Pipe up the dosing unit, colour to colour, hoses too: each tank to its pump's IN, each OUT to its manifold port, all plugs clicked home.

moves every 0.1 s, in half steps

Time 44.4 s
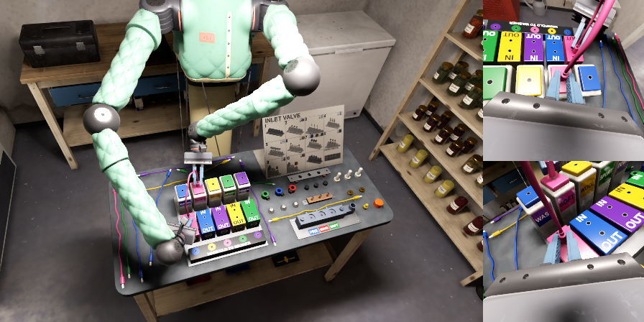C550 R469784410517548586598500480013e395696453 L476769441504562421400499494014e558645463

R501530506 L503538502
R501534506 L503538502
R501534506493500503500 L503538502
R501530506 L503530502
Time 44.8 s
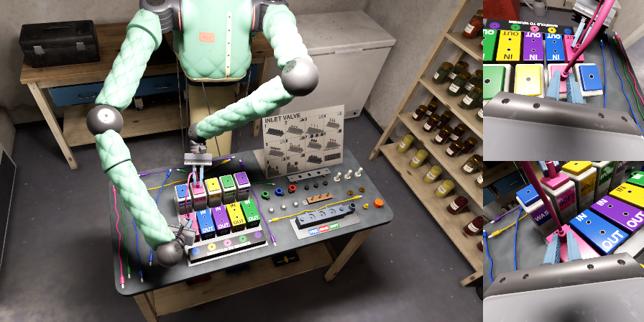C550 R469785410517546587598500481014e397698453 L476771441505561421400499494013e557646463

R501512506 L503516502
R501496506 L503504502
R501488506 L502496501
R502484504 L503492502e506488502
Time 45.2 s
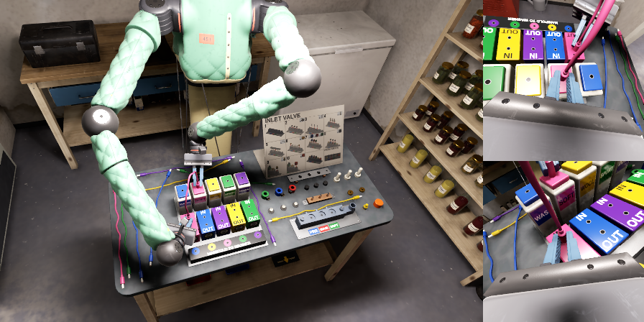C550 R469785410517548586598501480013e394696453 L476771441504565424400500494013e559645463

R502482504 L502490504
hold
hold
hold
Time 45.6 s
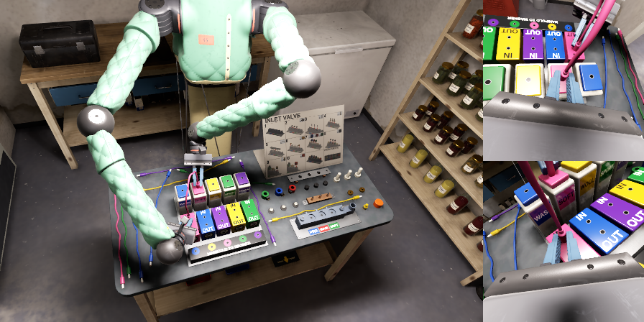C550 R469785411517550585598501480013e391694453 L476771441504565425400500494013e558643463

R502492508500500500500 L503494507
hold
hold
hold
R503492507502500501510 L503494507500500500510
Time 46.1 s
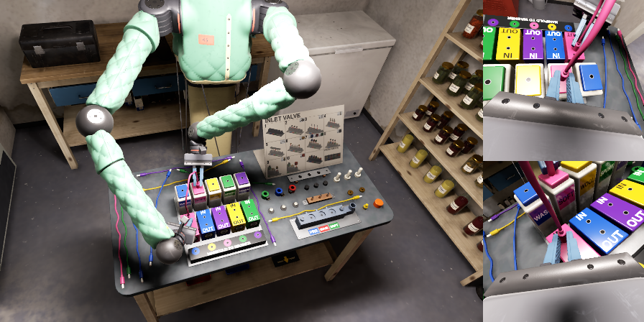C550 R469785411517551585598500480013e391694453 L476771441504565424400499494013e558644463

hold
hold
hold
R498504499
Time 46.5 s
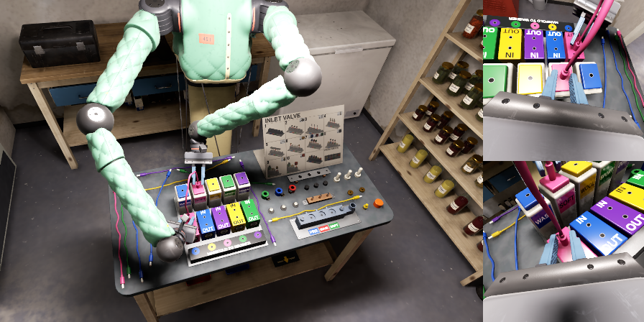C550 R470784412517550585598500480023e391694453 L476770442504565424400499494023e559643463

R497498479 L500500512
R494488455 L498498532
R481480442494496501500 L485496545507498500500e489508498
R465476441483490503500 L469496547516496501500e482504498
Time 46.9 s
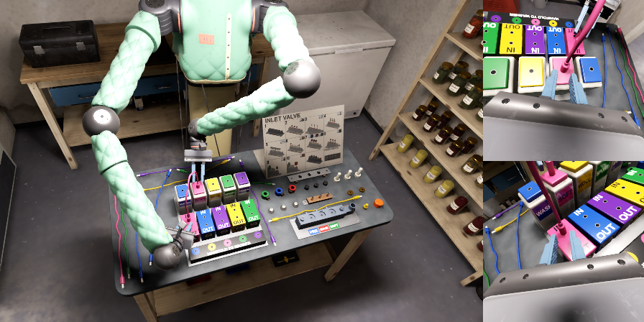C550 R468783403517551585598501480023e396694452 L475770447504567426400499494023e558644463

R455480449473488504500 L453496536527494503500e484504499
R451486454468486505503 L442498526534492503503e487504498
R453496462465486506500 L440498515537492503500e489506498
R458496463463486505500 L441498514537492505500e489512498
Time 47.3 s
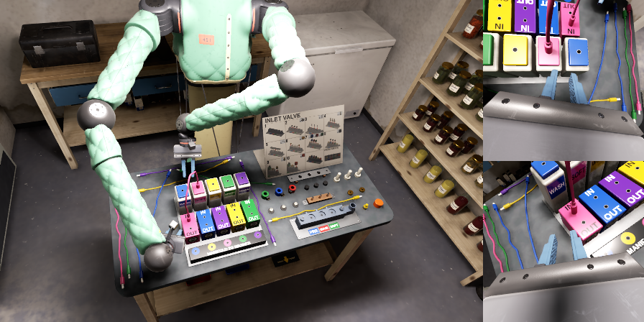C550 R458780393507567573599500490026e393686451 L464770452507581442401500489027e553644463

R458498463462486504500 L442500512539492506500e492518497
R464498464463486502500 L441500514537494505500
R464498464463486502500 L438498514537494505500
R465498465464486500500 L435496515536494507500
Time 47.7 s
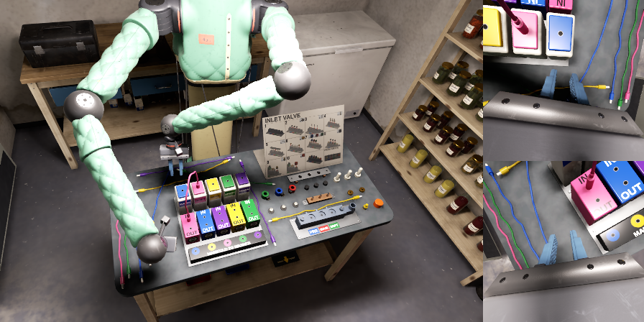C550 R450781385500584554600500499026e385678451 L451770454506594466401500483026e551647462

R468496465464486500500 L436498513538494508500
R470496466463486497500e483482503 L436498513538494508500e481554497
R470496466463488497500 L436498510538492508500
R472496467463488497500 L435498512537492510500
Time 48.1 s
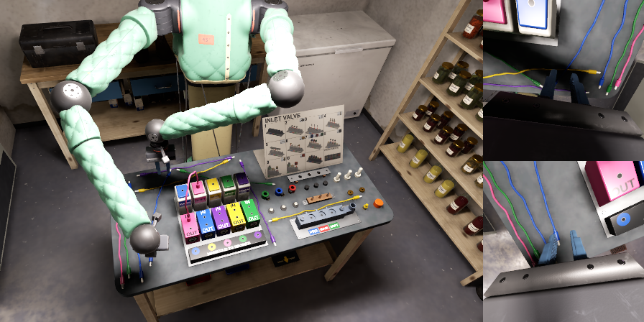C550 R443781377497595531600500509026e377671453 L437770456502600492402500479026e547655462

R473498468462488496500 L433500511537494510500
R477498470463486495500 L433500511537494510500
R475500472463488495500 L431502510537494510500
R480500472464488493500 L432504508536494511500
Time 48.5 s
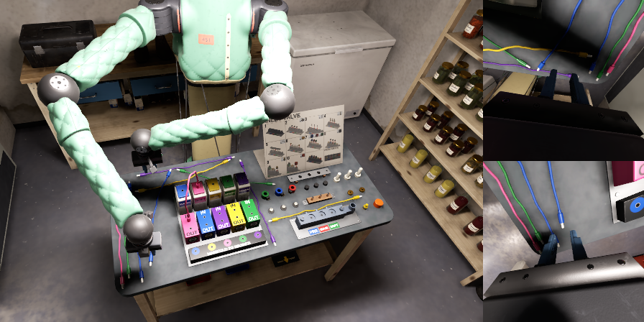C550 R438781370499600505598500518026e368667457 L423771458495598518403500474026e542669462

R481500471462488492500 L432508508536494511500
R483500472462488492500 L432510508536494511500
R485504476465488491500 L435512508536494511500
R484506477463488490500 L435516508537494513500
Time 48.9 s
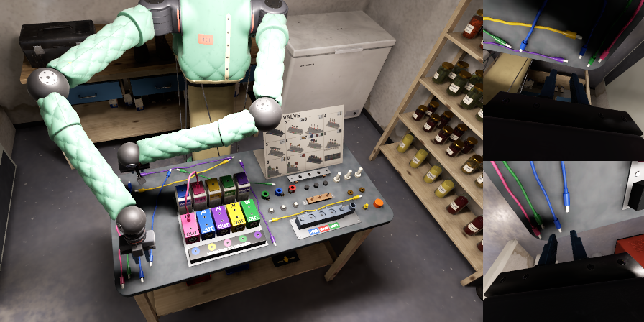C550 R434782364505598480597500526026e359667462 L409773459487590542405500470026e534686464

R487512480464490489500e480522513 L442522505537494513500
R490514482464492489500e482528512 L448530506536496511500
R495522489471494490500e489538509 L465546506529496510500
R497530498478496493500e501540503 L481560504522498510500
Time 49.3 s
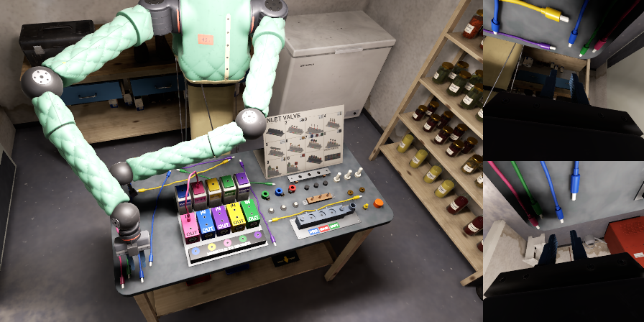C550 R431786360514589458595500532026e352669466 L398780459479575563406501467026e524703470

R503532502486498496500e512536496 L496560502513498506500
R505526503e516532494 L502550504
R502518504 L503534502
R502508504 L503522502
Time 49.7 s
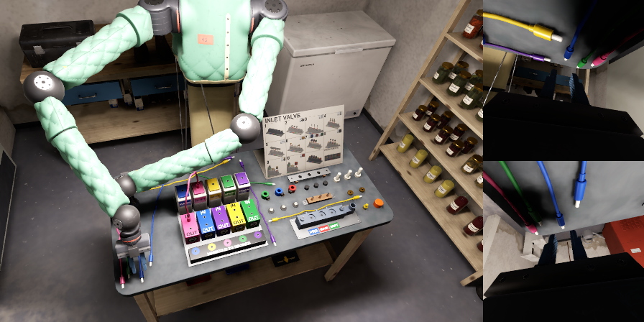C550 R431792360516586453595500533026e352674466 L397791459476570567406500466026e520712473

R501500503 L502508501
R501500506
hold
R502498504
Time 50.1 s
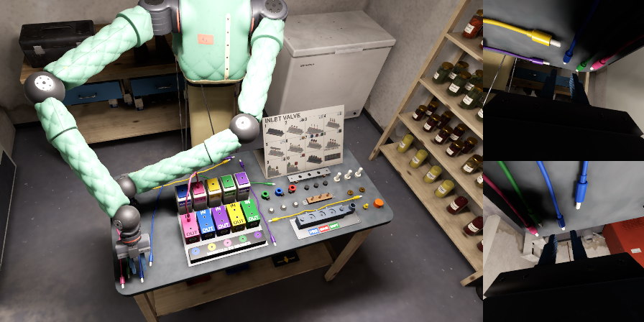C550 R431793360516586453595500533026e352674466 L397793459476571567406500466026e520713474

hold
hold
R502510504 L501512503500502500500
R502524504 L501526503500504500500
R502534504 L501534503
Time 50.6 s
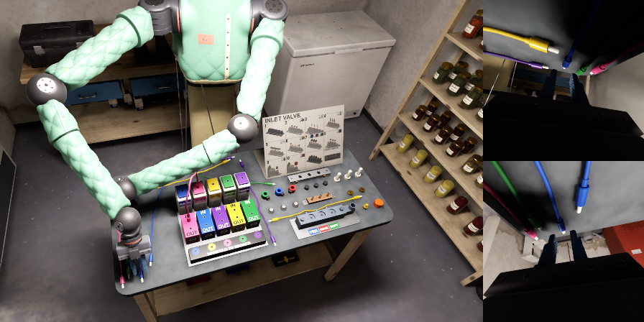C550 R431797360516587453595500533026e353676466 L397797459478571567405500468026e518714475

R501532503 L501530503
R502526504 L503526502
R501520506 L503520502
R501512506 L503512502
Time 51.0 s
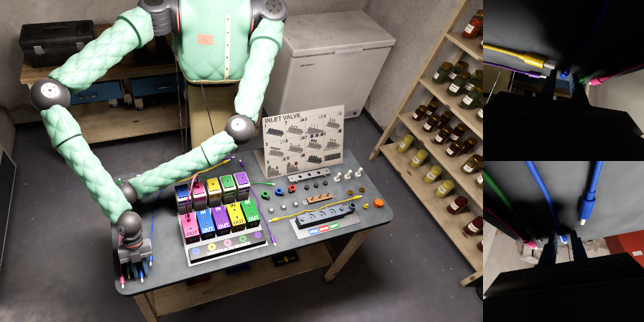C550 R431802359516587453595500533026e355680465 L397802459478571567405500468026e516717477

L502504504
R502498504
R502498504500500500474 L501498503500500500474
hold
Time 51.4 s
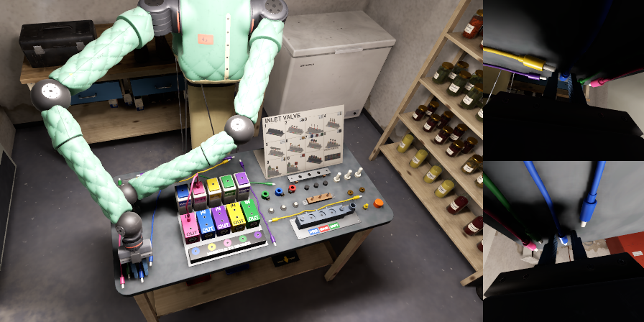C550 R431803359517586453595500533016e355681465 L397803459478570567405500468014e515718477

hold
hold
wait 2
R501470506 L503472502
R500442507 L503444502
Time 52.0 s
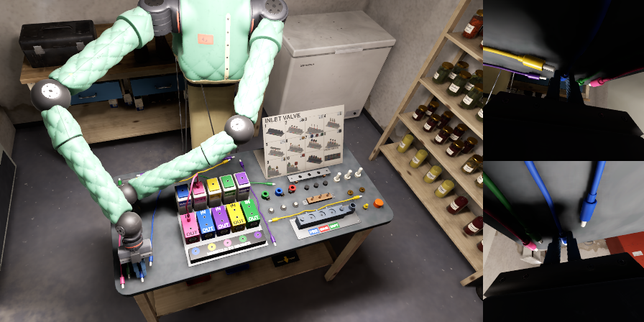C550 R431802360517586453595500533013e355680465 L397802459478570567405500468013e516717477

R499410509 L504410498
R501394513502500501500e486448503 L505394496497500501500
R501384510503500502500 L503384495496500499500
R502384508506500502500 L504384498496500499500
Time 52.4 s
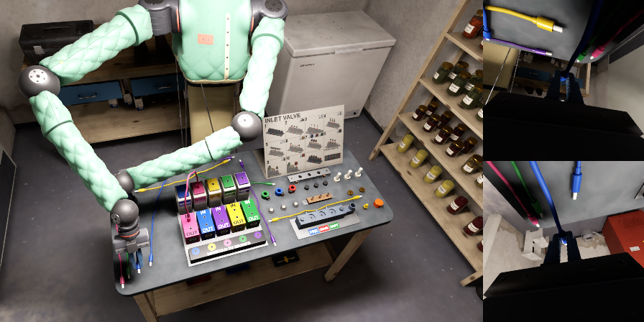C550 R431782361516587453595500533013e348668468 L398782458478572566405500468013e522706471

R501384506511500502500 L504382501492502497500
R503382502514502504500 L507384500489502495500
R507388500517506507500e520452487 L516388501483504493500
R512390500522510507500e532454480 L528390497478508493500
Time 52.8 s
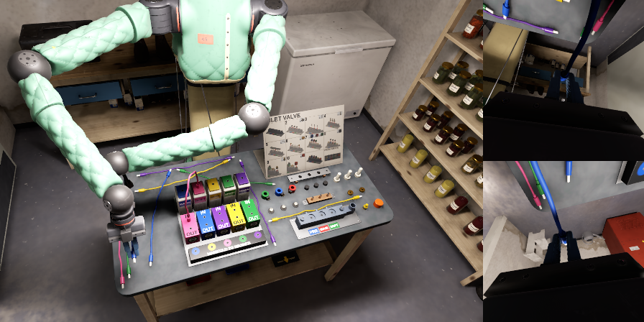C550 R431762361514590459595500532013e346656469 L398762458480576561405500469013e528690466

R516392501528514509500e543458475 L542394494474512492500
R516396505531516508500e550462471 L554398487471514493500
R518408509531520508500 L563410481469516492500
R518424512532522506500 L566424479469518492500
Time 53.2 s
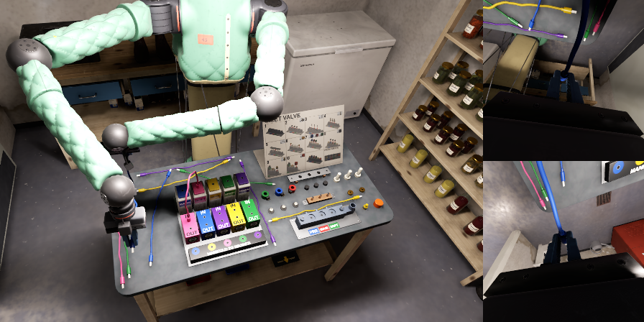C550 R434739361505598478598500520013e353645466 L409740455490589545402500478013e536668462

R520434513533522505500 L567434475468518494500
R518442512533524505500 L569442471469520496500
R522450514531524504500 L570452470469520496500
R523458515532524502500 L570458470469520496500
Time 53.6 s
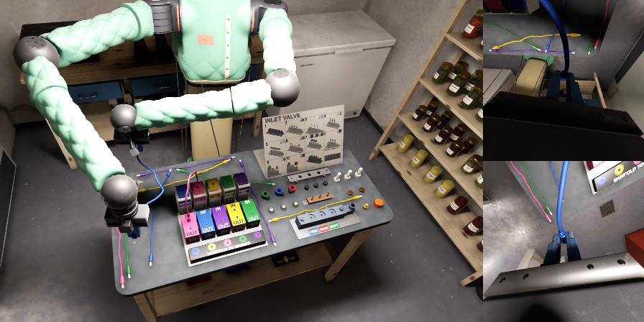C550 R437728363500600500600500504013e362641462 L422728449498597525400500491013e546652462

R525464516532526499500 L569464471468520498500
R527470518530526498500 L570468470469520499500
R528474519530526498500e560520470 L569476469471520500500
R528480519529524495500e561522469 L567480467470520502500
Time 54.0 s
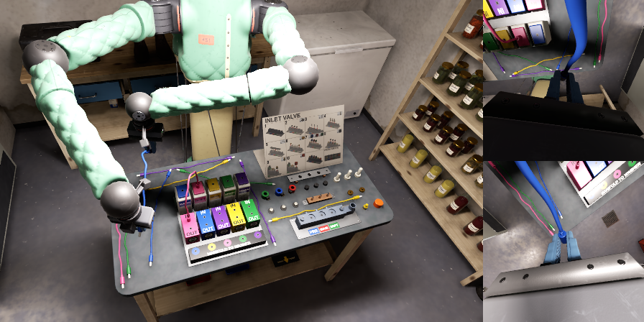C550 R443722366503597522599500485013e370641458 L436722442500600504400500506013e558640464

R531486518530526494500e556532472 L565488466469520504500
R533492519529526493500 L565490466471520505500
R535494520527526492500 L564494465471522505500
R535498520528526490500 L564496465471522505500
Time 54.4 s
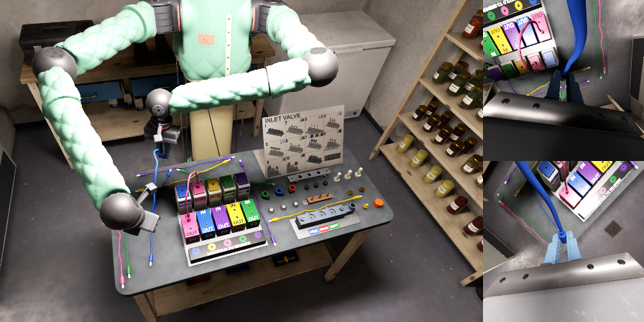C550 R448721369512592538595500470013e375645455 L448721435497599485402500518013e572635467

R536496521527526489500 L564496465471520507500
R538498523527526489500 L564496465473520508500
R542494520526528486500 L562496464472522510500e577514522
R543496521524528485500 L560496463472522510500e576516523
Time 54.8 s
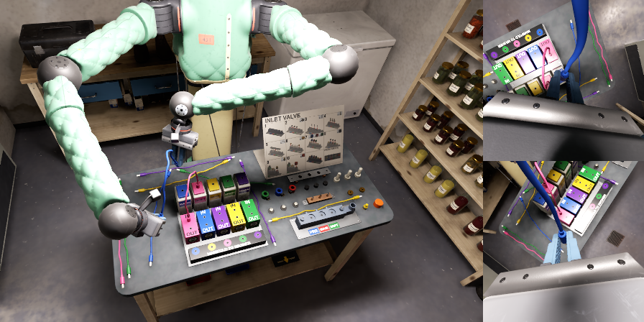C550 R457720373530580553587500450013e377651454 L462720426487593464406500535013e588634472

R545496522523528484500 L559498462473522511500e577528524
R547496524523528484500 L556496462475522512500e576532526
R548496522521528483500 L557498461477522513500
R549496520519528482500 L557498461477522513500
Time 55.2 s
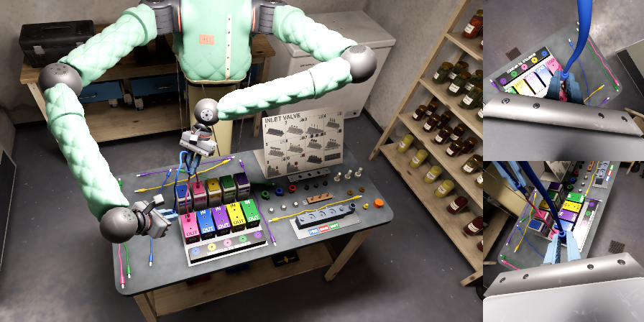C550 R466720377549566556575500434013e374657454 L474720418473583452413500549013e605637478

R552508522518530480500e505546496 L558508459478522515500
R554524524518530480500 L557520461478524515500
R547554519513526484500 L547548469484520513500
R536588514507520490500 L534578477490516508500e528576511
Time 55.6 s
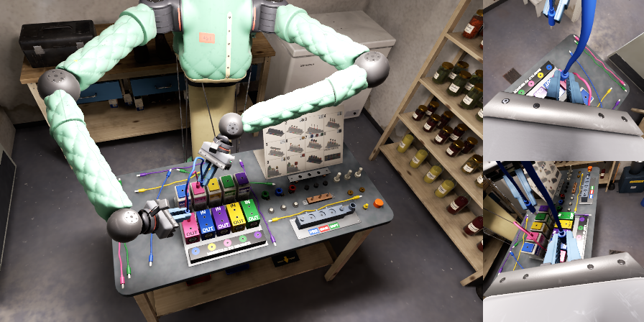C550 R476726381567553552561500421013e369666456 L485725410458573446422500562013e620648485

R527606510503512495500e532578492 L521594483495510504500e505572496
R516610505501508498500e540572490 L512596489497506501500e493570493
R507608504e548568489 L507596497e488572490
R503612507e554572490 L504598505e486576488
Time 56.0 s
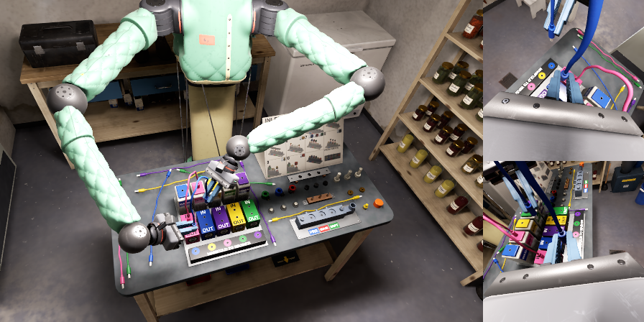C550 R480749382572550548555501417013e372679456 L488746406454571447425501566013e621662486

R503608507e560574489 L502596504499500502500e481576492
R502606504e562576493 L502596504e480576494
R501602503e567576493 L502592504e478572493
R503590502e568568495 L502580504
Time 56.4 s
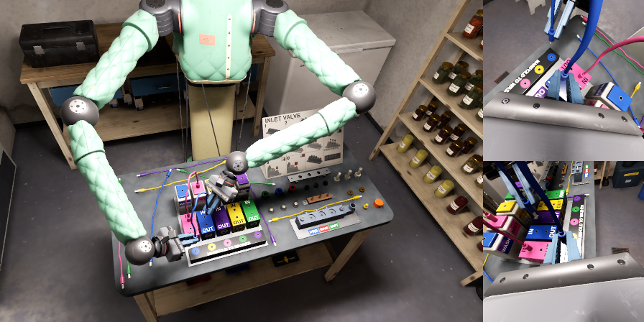C550 R480771382572550548556500417013e379691456 L488765407453570447425500566013e620677486

R502572504e563558496 L502564504
R502554504e558550495 L501548503
R501530503e548536496 L501526503
R499518504e544530495 L499516504
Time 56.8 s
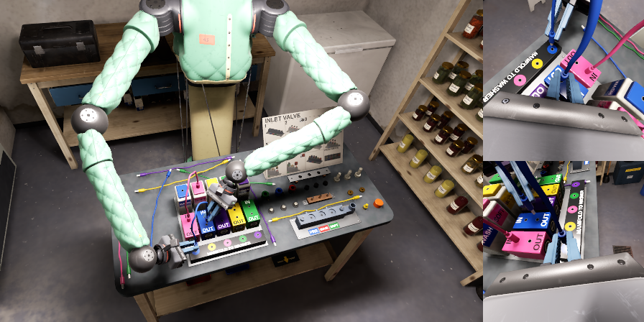C550 R480784382572550548555500417013e384698456 L488777407453570447425500566013e618685486

R501504503e539522495
R501500503e538520494 L501502503
Re535518494
hold
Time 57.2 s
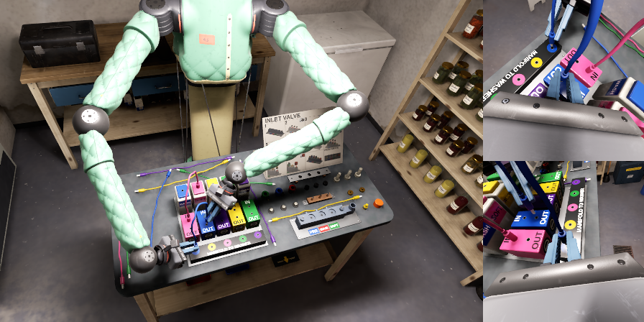C550 R480785382572550548555500417013e384699456 L488778407453570447425500566013e618686486

hold
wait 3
L499498504
hold
hold
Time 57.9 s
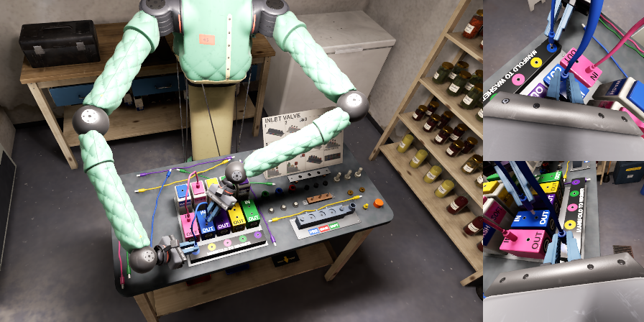C550 R480785382572550548555500417013e384699456 L488778407453570447425500566013e618687486

hold
R501504503503500499500 L498502503
R498510503506500499500 L498508503
R499512504 L499512502
R501508503 L502510501
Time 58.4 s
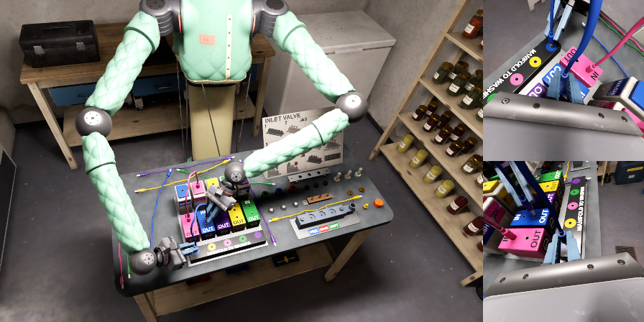C550 R479787382572548549556502417013e386701456 L487780407453570447425500566013e617688486

R502508504 L501508503
R501508503 L501506506
R501508503 L501508506
R502508504 L501510503
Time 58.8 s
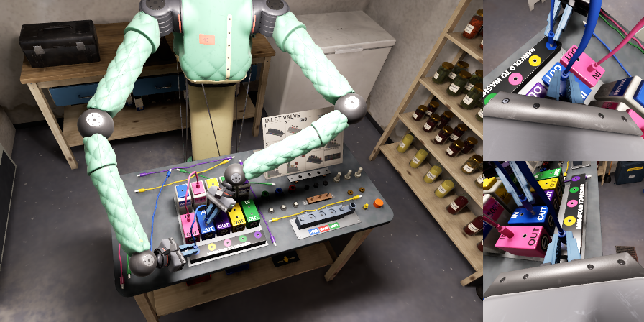C550 R479789382572548550556502417013e387703456 L487781407453570446425501566013e617690487

R502508504 L501510503
hold
hold
R502510504 L501512503
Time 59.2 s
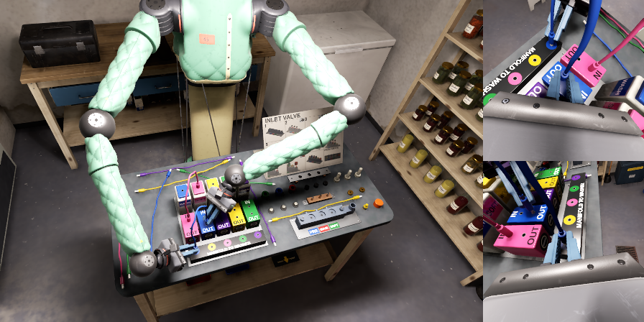C550 R479789382572548550556502417013e388703456 L487782407453570446425500566013e617691487

R502518504 L501518503
R504524505 L501524503
R504522505 L501522503
R504528505 L501526503
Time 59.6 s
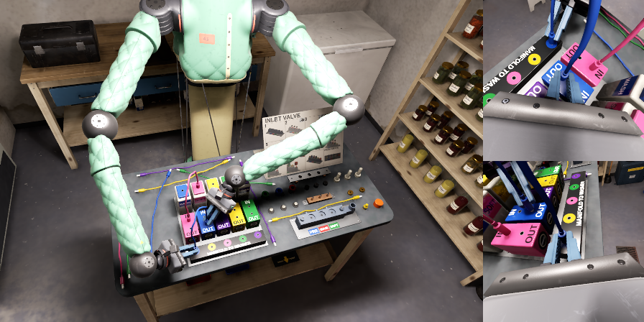C550 R479791382573547550556502417013e391705456 L487784407453569446425501566013e617694487

R504532505 L501530503
R504534505 L501532503e480502487
R504532505 L501530503
R503534507 L501532503
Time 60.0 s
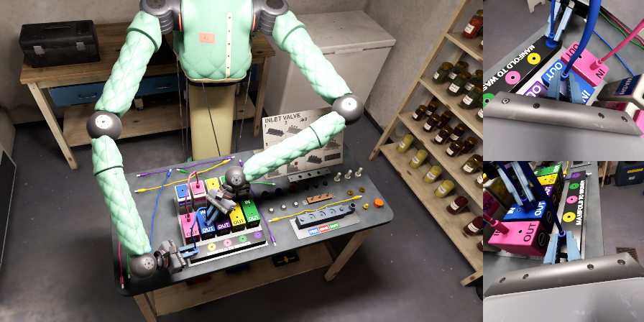C550 R479792382573546550556501417013e393708457 L487785407452569445425501566013e616695487

R503538507 L501536503
hold
R504536505
R504520505 L501522503
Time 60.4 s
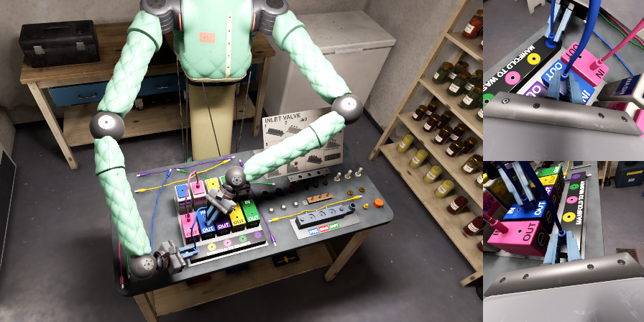C550 R479793382574545550556501417013e395709457 L487785407452568445425501566013e616695487

R504502505497502508500 L501508503
R502494504e493482496 L501500503
R502490504 L501494503
hold
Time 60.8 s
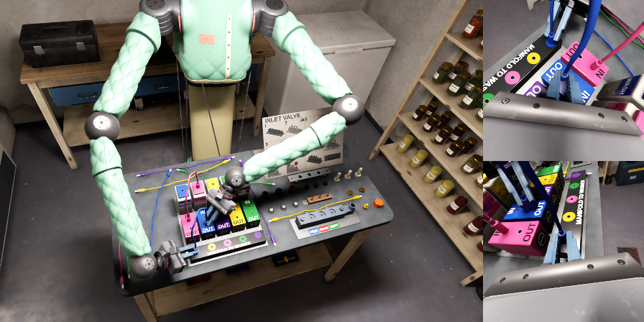C550 R479792382573546551556503417013e392706456 L487785407452570447425500567013e617693487

hold
R502492508500500500500 L502492508
L502492508499500502500
hold
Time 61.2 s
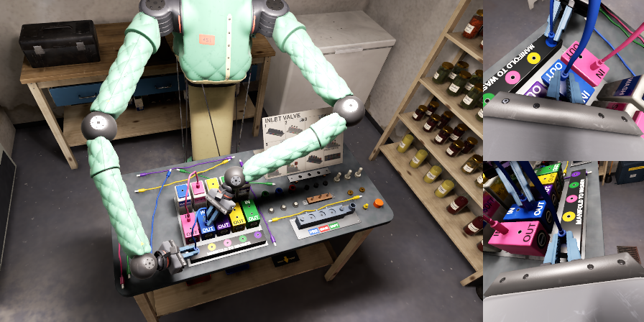C550 R479792382572547550556503417013e390705456 L487785407453570447425500566013e617693487

hold
R502492508500500500510 L503492507500500500510
hold
hold
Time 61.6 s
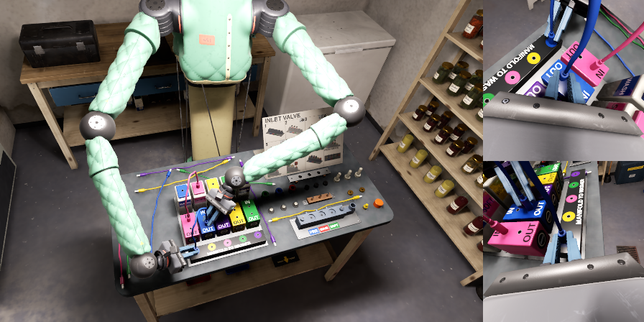C550 R479792382573547550555502417023e388704457 L487784407452570447425500566023e618693488

L501496506
R500498500 L501500503
R494482494499500502500 L503486502499500497500
R489456488 L508466505
